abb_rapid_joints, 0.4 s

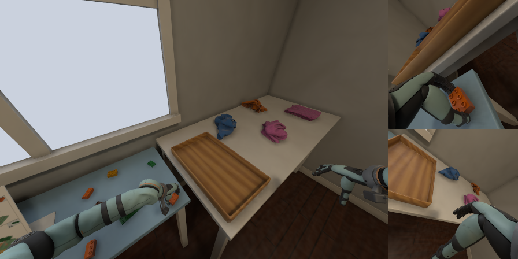R joints 3 143 -34 127 57 0 76, 379 -440 257, 0 0 -100, 100 0 0, 81, tips 13 -10 103, 18 89 104, 3 90 105. L joints 39 40 -54 101 49 -64 47, 475 94 17, -1 0 -100, -83 56 1, 47, tips 13 -6 105, 17 -64 106, 4 -67 105. Torso joints 246. Base. Head -1 28. Camera 149 -2 649, 82 -1 -58, -1 -100 0
T_ROB_R: MoveAbsJ [2.9,143.4,-34.3,126.8,56.7,-0.2,75.5], vmax, fine, tool0;
T_ROB_R: g_MoveTo 80.6;
T_ROB_R: Set_thumb [12.6,-10.3,103.3];
T_ROB_R: Set_index [17.8,89.0,104.3];
T_ROB_R: Set_middle [3.4,89.6,105.3];
T_ROB_L: MoveAbsJ [39.4,39.5,-53.8,100.8,49.0,-63.6,47.0], vmax, fine, tool0;
T_ROB_L: g_MoveTo 46.6;
T_ROB_L: Set_thumb [12.9,-6.5,104.8];
T_ROB_L: Set_index [17.4,-64.5,105.8];
T_ROB_L: Set_middle [3.7,-66.9,105.4];
Set_torso [246.2];
Set_base [0.0,0.0,0.0];
Set_head [-0.8,28.1];

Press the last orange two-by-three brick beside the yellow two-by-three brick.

T_ROB_L: g_MoveTo 27.1;
T_ROB_L: Set_thumb [15.4,-42.2,95.9];
T_ROB_L: Set_index [17.1,-43.2,99.3];
T_ROB_L: Set_middle [3.7,-53.9,101.9];
